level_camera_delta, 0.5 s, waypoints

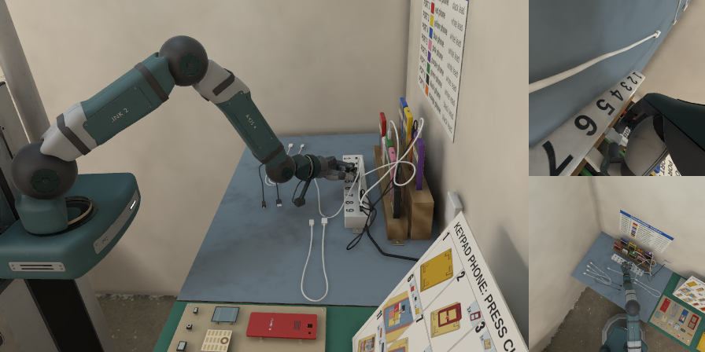R 202 550 1008, 95 23 -20, 18 14 97, 10, tips 17 29 106, 18 63 109, 6 45 63. Base. Camera 606, -5 46 89, 99 11 0

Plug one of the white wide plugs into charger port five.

R501488500500500500499t501501500i500501499m500498508 B500500500
